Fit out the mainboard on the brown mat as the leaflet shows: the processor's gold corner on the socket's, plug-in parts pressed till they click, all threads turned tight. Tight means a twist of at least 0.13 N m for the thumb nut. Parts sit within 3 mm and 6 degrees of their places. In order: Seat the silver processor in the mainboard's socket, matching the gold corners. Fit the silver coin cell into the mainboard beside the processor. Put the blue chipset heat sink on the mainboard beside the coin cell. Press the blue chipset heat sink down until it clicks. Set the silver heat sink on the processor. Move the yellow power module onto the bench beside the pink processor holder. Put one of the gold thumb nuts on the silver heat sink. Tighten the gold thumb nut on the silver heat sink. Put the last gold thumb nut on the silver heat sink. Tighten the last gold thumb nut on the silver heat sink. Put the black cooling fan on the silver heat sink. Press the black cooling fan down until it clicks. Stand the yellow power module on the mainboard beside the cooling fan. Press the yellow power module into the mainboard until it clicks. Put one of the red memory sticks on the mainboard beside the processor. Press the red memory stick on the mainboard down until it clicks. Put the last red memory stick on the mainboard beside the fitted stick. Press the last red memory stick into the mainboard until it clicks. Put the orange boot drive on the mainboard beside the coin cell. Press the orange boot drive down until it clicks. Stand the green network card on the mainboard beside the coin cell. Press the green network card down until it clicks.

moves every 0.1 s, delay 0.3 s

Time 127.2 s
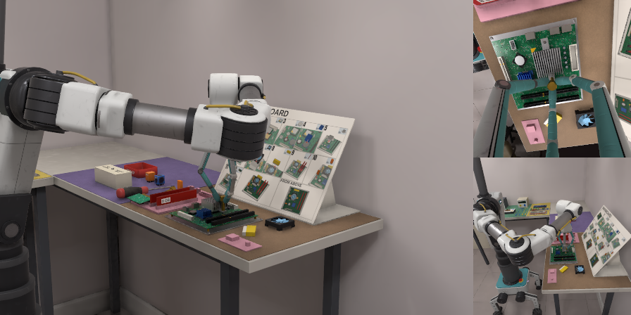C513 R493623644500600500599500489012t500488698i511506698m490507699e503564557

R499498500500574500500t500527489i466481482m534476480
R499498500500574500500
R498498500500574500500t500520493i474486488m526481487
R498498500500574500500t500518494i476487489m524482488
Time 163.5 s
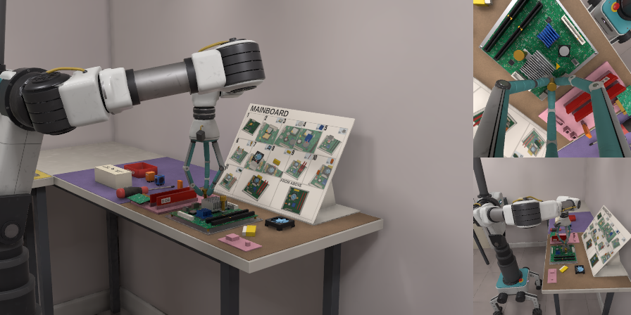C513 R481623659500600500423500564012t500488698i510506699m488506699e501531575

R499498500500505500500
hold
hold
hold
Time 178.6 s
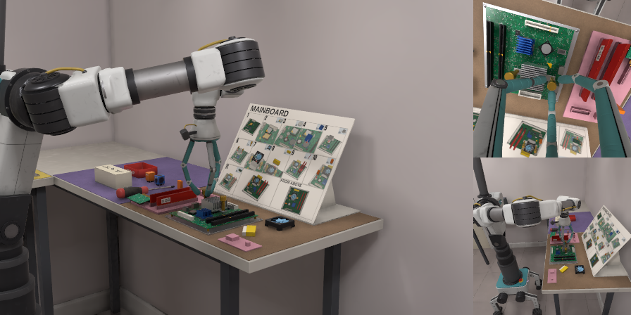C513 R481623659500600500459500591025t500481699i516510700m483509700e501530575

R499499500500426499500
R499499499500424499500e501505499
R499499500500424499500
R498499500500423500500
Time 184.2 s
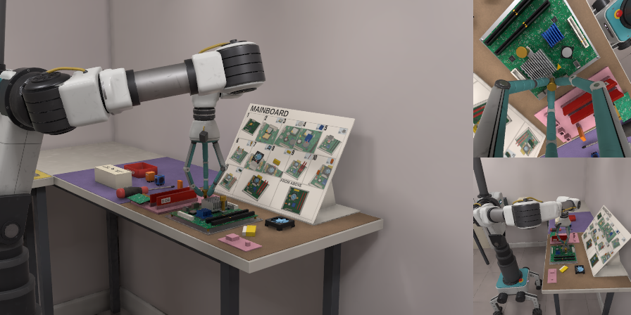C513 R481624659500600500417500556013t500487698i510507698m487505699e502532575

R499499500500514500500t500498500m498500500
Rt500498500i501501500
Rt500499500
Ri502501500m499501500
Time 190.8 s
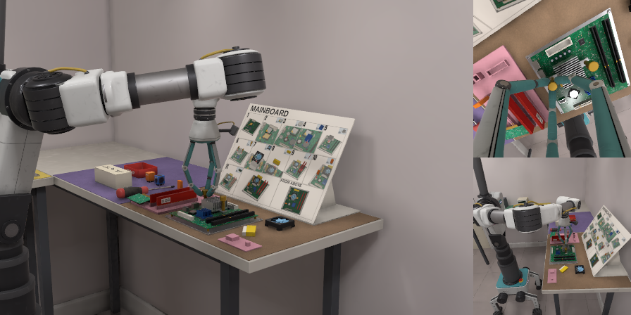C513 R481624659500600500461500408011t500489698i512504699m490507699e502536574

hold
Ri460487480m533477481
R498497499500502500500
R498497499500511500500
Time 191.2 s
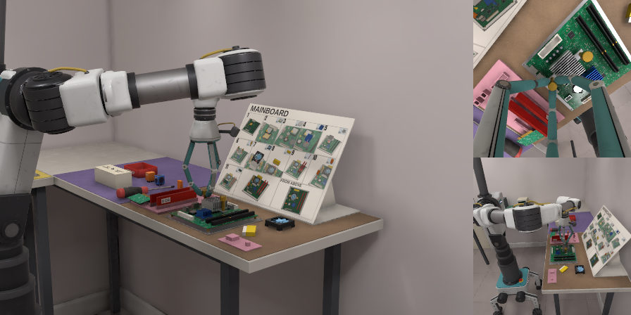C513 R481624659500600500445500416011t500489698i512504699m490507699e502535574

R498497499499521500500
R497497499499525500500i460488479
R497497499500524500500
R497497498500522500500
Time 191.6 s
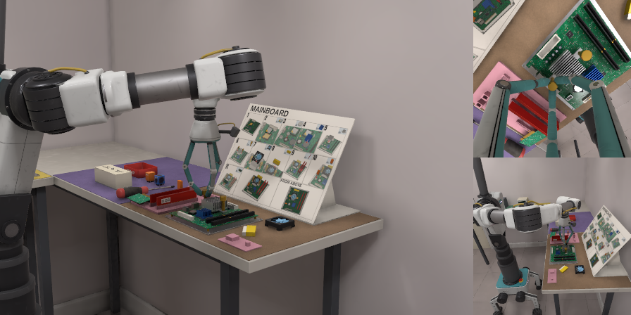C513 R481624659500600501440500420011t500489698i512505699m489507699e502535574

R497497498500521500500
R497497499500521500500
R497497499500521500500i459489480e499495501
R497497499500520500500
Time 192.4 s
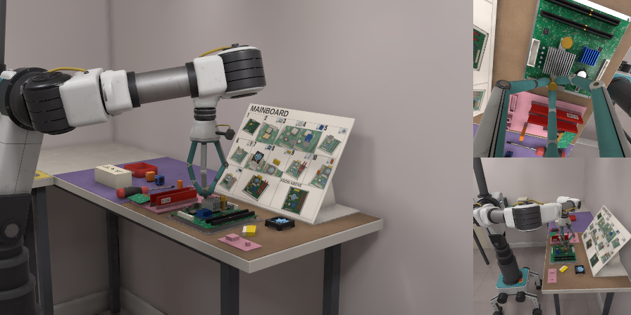C513 R481624659500600500410500457011t500489698i511505699m489507699e502534574

R497497499500515500500t501525490i459489480m533476480
R497497499500513500500
R497497499500512500500
R497497499500512500500
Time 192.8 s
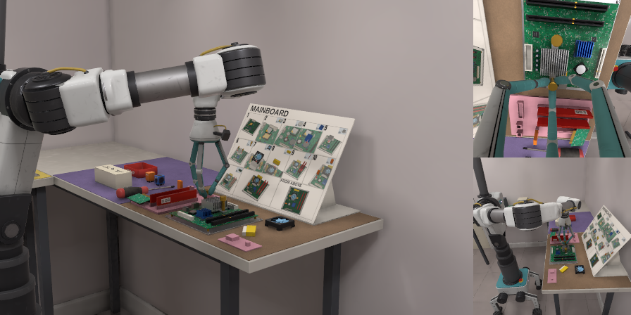C513 R481624659500600500403500477011t500489698i511505699m489507699e502534574

R497497499500512500500
R497497499500509500500
hold
R497497500500503500500i459490480m532474480
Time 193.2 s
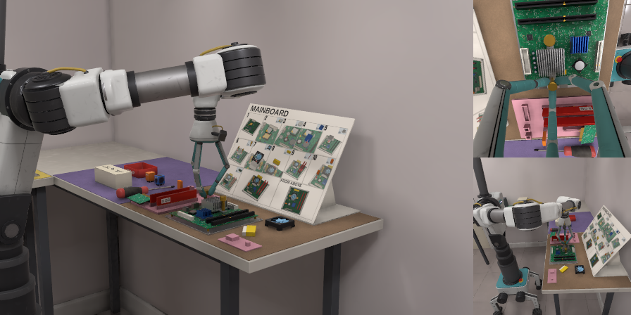C513 R481624659500600500401500490011t500489698i511505699m490507699e502533574

R497497500500502500500
R497497500500502500500
Ri458491480m532473480
hold
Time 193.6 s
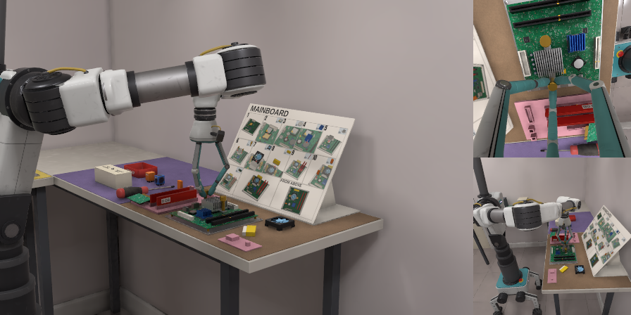C513 R481624659500600500400500497011t500489698i511505699m490508699e502533574

hold
Rt501519493i470488486m525480486
Rt500506498i488498496m509492496
Rt500499500i500501500m499500500
Ri500502500m499501500
Rt500499500i501502500m498501500
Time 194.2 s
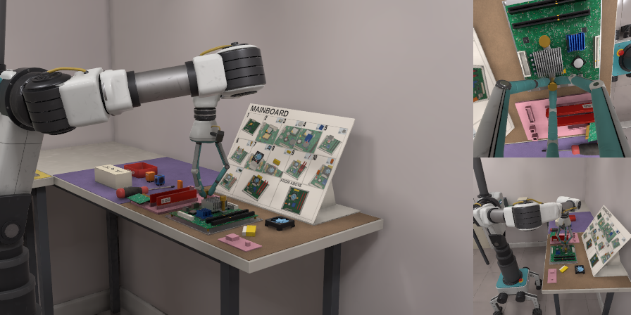C513 R481624659500600500400500498011t500489698i512505699m490508699e502533574

Rt500499500i501502500m498501500
Rt500496500i504503500m496502500
Rt500494500i504503500m496501500
Ri503503500
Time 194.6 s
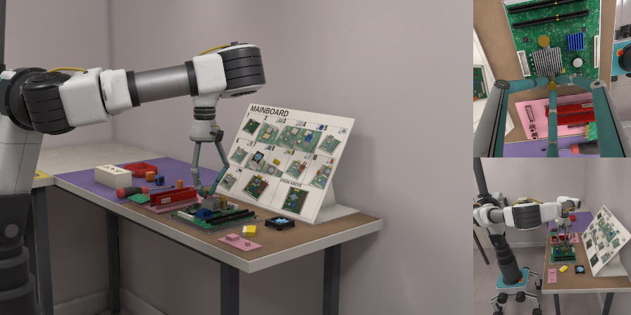C513 R481623659500600500400500498017t500486699i513506699m488509699e502533574

Rm498500500
hold
Rt500500501
hold
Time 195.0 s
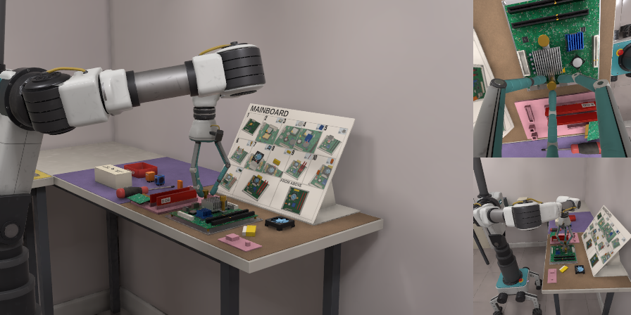C513 R481623659500600500400500498027t500480699i517509699m484510699e502533574

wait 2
R499489499
R501480498500501500500
R511476492500503499500
R524480484499506499500t500498500i503502500m497501500
R540488475499509500500t500492500i507504500m492504500
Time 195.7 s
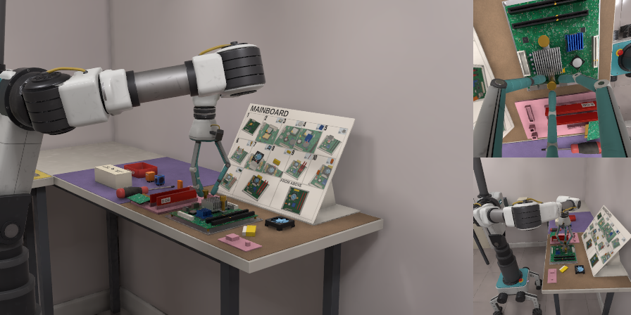C513 R481622659500600500400500498028t500479700i518510699m483511699e502533574

R552494467500512500500t500487500i512507500m488506500
R559498463500513500500t500484500i514508500m486508500e500505455
R562500460500514500500t500485500i513508500m487508500
R563500460500514500500
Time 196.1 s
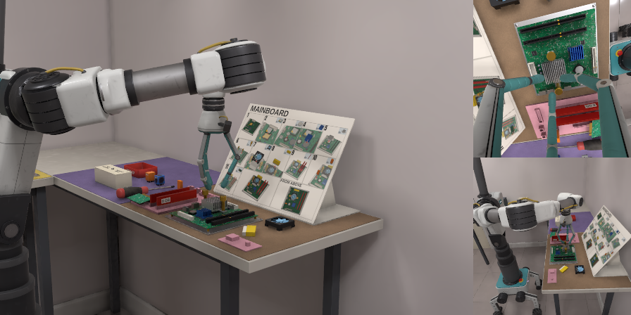C513 R489617654500600500400500505039t500474700i522513699m477513699e502531568

R563502460499514500500
R563502460499514499500i502501500
R560504462499513499500
R548511469500510499500
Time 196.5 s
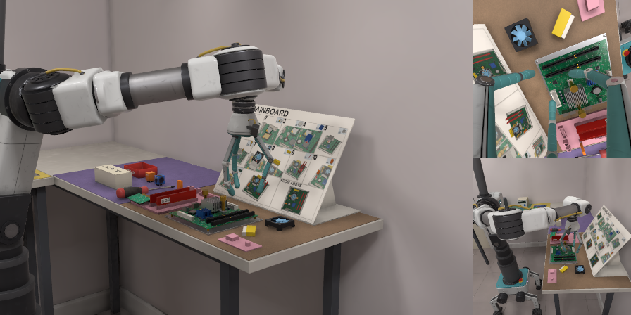C513 R509617642499600500402499520073t500457700i537521699m463522699e502533555

R533519478500507499500
R517524488e500508495
R507524495
R502517498
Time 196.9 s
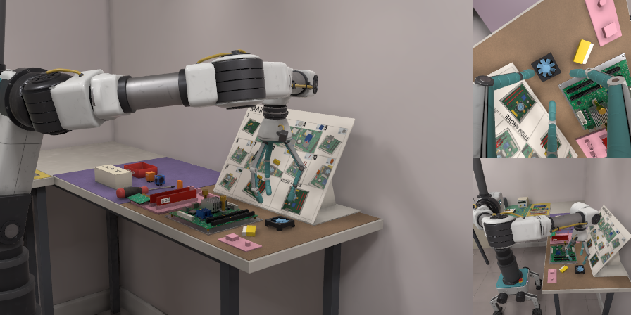C513 R527619631499600500405499533074t500456700i538522699m463522699e501536547

R499509500
hold
hold
hold
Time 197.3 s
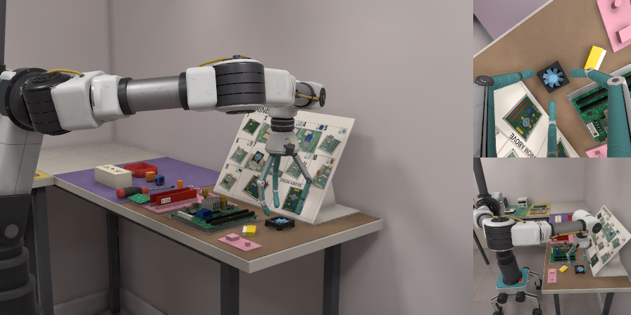C513 R531626629500600500406500535074t500456700i538522699m463522699e501539546

R499499500
R499501500
R499503501
R499505501
R499506501
R499506500
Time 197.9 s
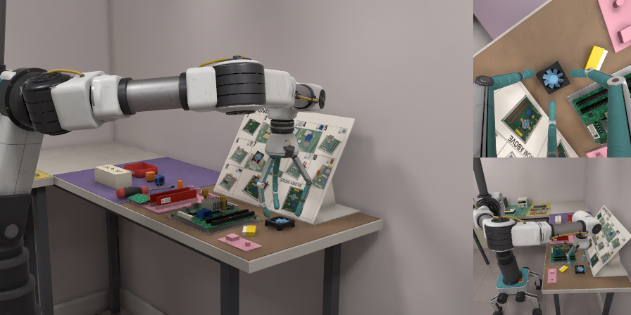C513 R531627629500600500406500535074t500456700i538522699m463522699e502539546

R498506500
R498506500
R498506500
R499506500
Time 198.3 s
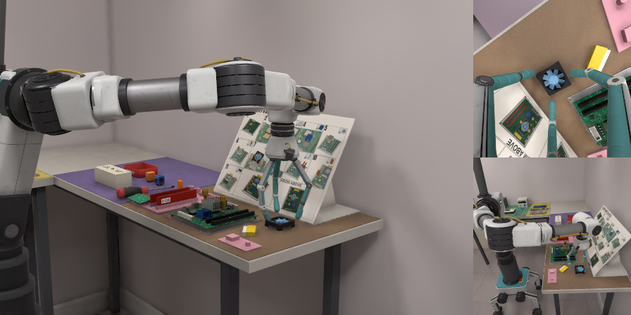C513 R531629629500600500406500535074t500456700i538522699m463522699e502540546

R499506500
R499506500
R498505500
R498503500
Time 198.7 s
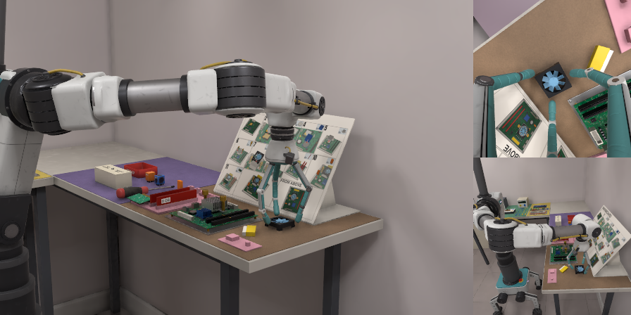C513 R531632629500600500406500535074t500456700i538522699m463522699e502541547

hold
hold
R499499500
hold
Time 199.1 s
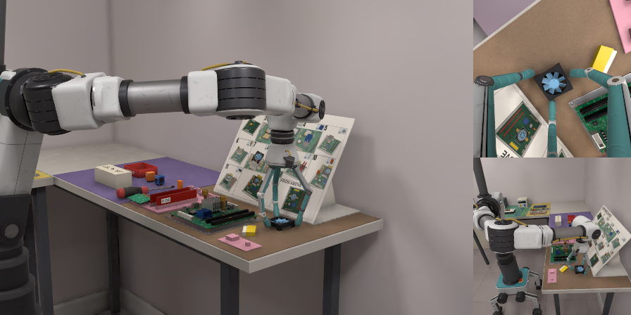C513 R531634629500600500406500535074t500456700i538522699m463522699e502541547

hold
Rt500506500i495497500m505497500
Rt500511500i490494500m509494500
Rt500512500i490494500m510494500
Rt500504499i495497499m505497499
Rt500509497i488493497m513492497
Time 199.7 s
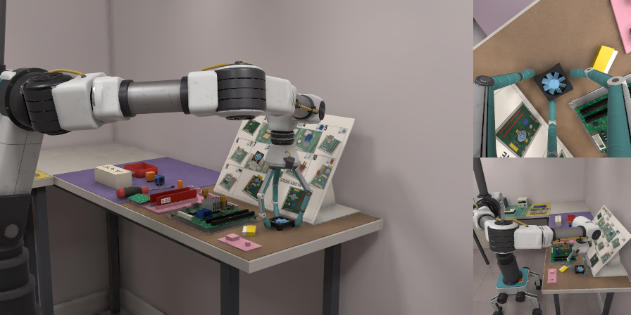C513 R531634629500600500406500535072t500458700i537522699m463521699e502542547

Rt500516495i480488494m521487494
Rt500517496i480488494m521487494
hold
Rt500515497i481489495m521486494
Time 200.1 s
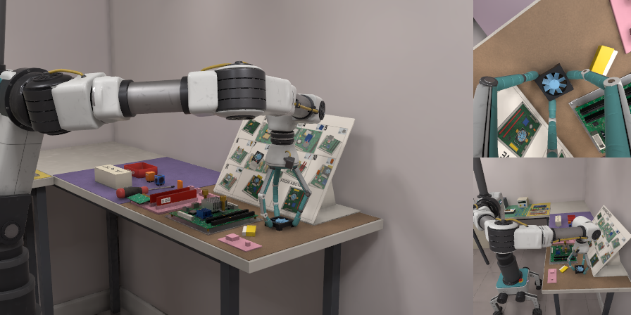C513 R531634629500600500406500535060t500464699i531518699m468519699e502542547

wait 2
R498488500
R498477500
R498464500
R497457501
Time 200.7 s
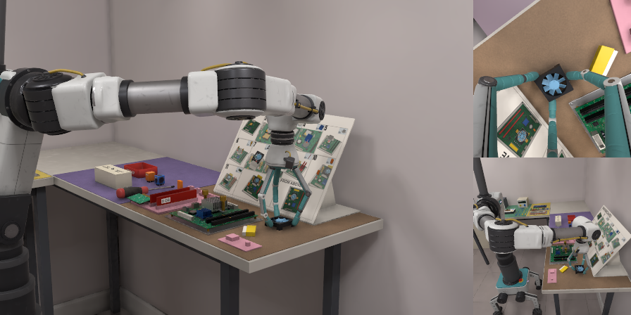C513 R531634629500600500406500535058t500465699i530518699m469519699e502542547

R491455504
R481458510
R464468519e499486506
R449479527e501488515
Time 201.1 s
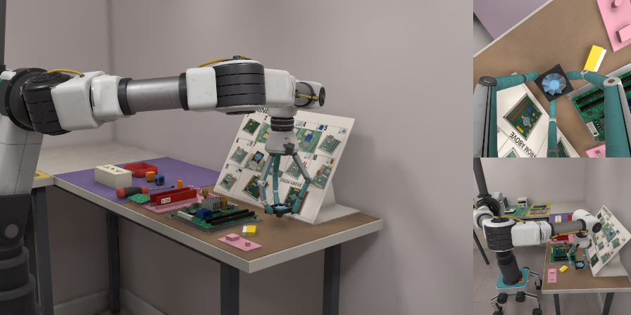C513 R530624629500600500406500535058t500465699i530518699m469519699e502539546

R437489533m520485494e502490521
R432495536e502490525
R430498537
R430500536
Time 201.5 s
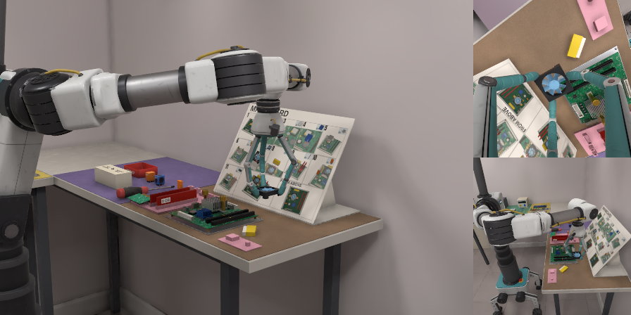C513 R520615635500600500406500535058t500465699i530518699m469519699e501534547

R437504532
R449509526
R466515517
R481519509
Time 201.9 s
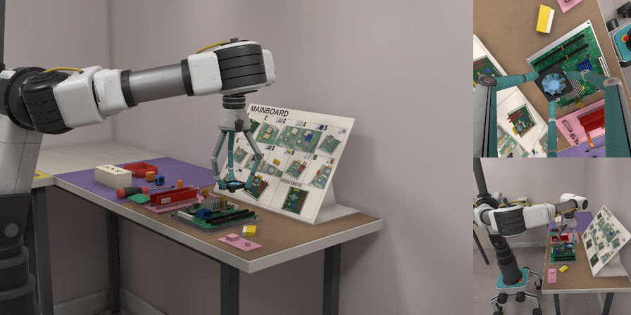C513 R498614646501600500406501535058t500465699i530518699m469519699e502531557

R492516504
hold
R498503500
hold
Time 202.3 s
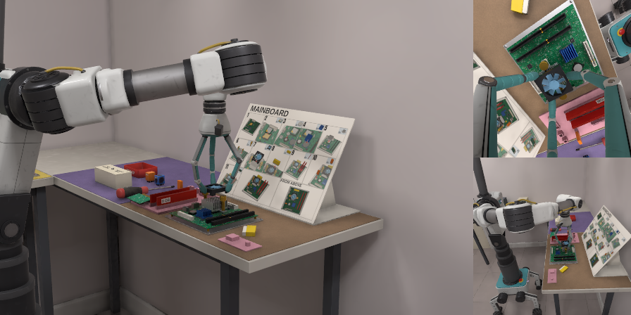C513 R488619652500600499406501535058t500465699i530518699m469519699e502532565

hold
hold
hold
R499501500501500500500
R500503500501501500500
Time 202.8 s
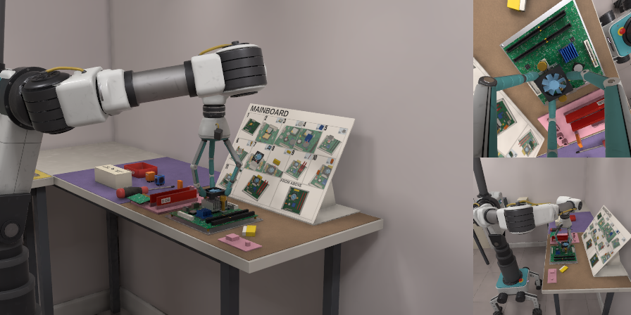C513 R487621652500600500406500535058t500465699i530518699m469519699e502533566

R500504500
R500505500
R499505500
R499505500
R499505500
